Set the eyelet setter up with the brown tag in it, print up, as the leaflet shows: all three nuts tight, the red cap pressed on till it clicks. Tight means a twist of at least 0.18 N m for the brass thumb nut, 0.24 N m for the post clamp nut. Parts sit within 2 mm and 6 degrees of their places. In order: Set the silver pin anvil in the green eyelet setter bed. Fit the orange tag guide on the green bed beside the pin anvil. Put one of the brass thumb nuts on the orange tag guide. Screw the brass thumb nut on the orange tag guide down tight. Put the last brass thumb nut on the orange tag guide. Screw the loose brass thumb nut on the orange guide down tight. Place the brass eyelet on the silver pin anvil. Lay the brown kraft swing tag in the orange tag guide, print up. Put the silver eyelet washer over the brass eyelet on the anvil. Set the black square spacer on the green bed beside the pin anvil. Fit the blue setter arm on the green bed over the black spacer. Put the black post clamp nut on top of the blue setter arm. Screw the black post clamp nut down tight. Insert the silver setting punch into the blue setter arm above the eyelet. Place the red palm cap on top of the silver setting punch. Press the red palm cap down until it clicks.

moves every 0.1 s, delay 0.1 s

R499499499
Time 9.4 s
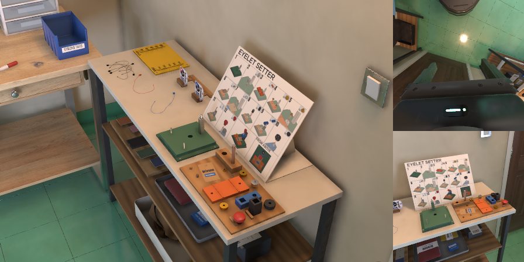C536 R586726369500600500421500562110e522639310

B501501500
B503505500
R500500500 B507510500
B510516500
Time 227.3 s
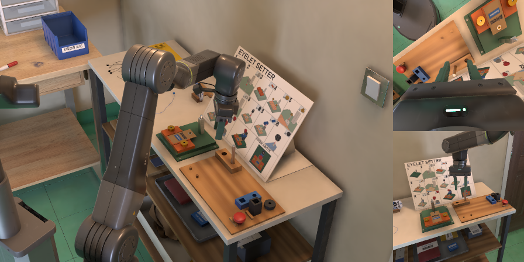C536 R518750584487599500492499600042e472652519

R523511452500487496500
R523510452500488496500
R523511452500488496500
R523511452501488496500
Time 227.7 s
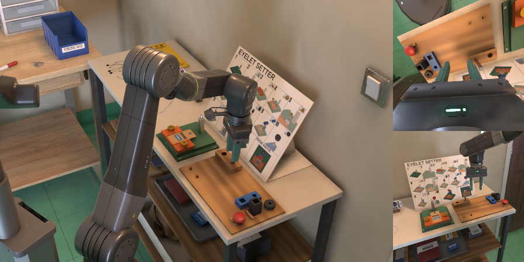C536 R528755563493600498473500596042e474648510

R523511453501488497500
R522511454501489497500
R520512457501491497500
R516513466500495498500
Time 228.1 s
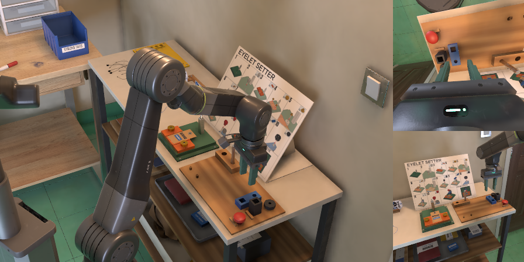C536 R539760543498600500456499590042e477646502

R510514479500498499500
R504510490
R500504496
hold
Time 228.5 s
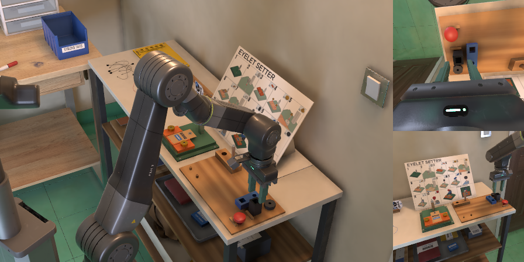C536 R544766532499600501452499588042e481647500

hold
hold
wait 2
R499499501
R498499501
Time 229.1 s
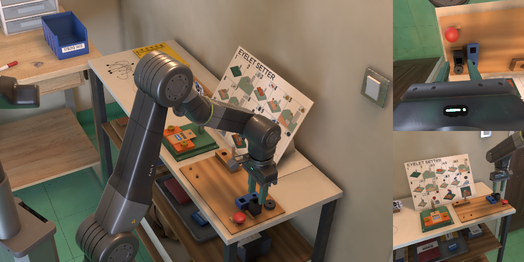C536 R544766532500600500452500588042e481647500

hold
hold
hold
R499506499
R499512499
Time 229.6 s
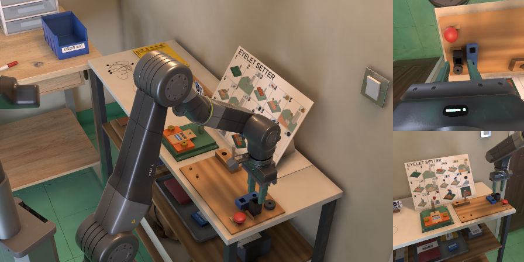C536 R543766533500600500452500588042e481647500

R499516499
R499517499
R499513500
R499508500
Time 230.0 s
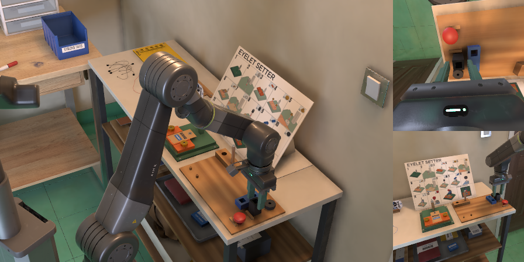C536 R543772532500600500452500588042e484649503

R499504499
hold
hold
R499499500500500500476
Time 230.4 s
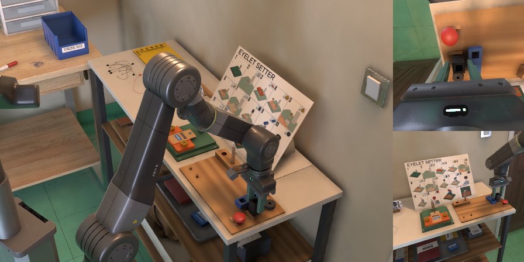C536 R543775532500600500452500588042e485650504

hold
hold
hold
hold
hold
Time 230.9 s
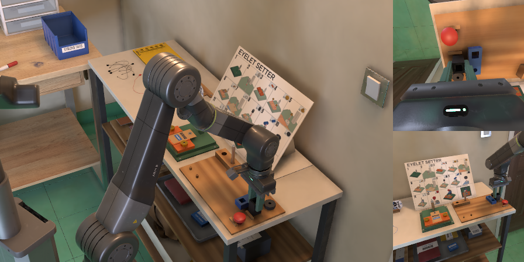C536 R543775533500600500452500588027e485650504

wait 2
R499490499
R499479500
R499468500
R498460502
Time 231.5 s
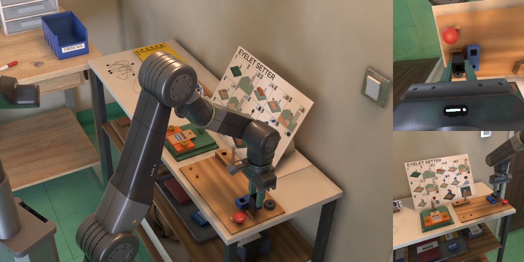C536 R543769533500600500452500588027e483648502

R496459508
R493464515
R490472522
R487480529
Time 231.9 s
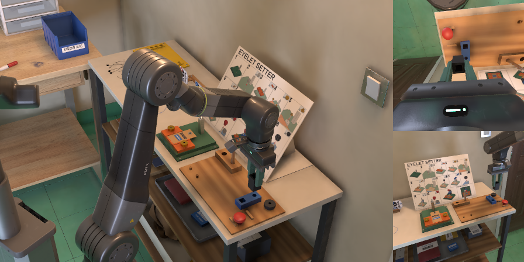C536 R541752537500600500452500588027e475644497

R483489538
R481496544
R480499547
R479499548
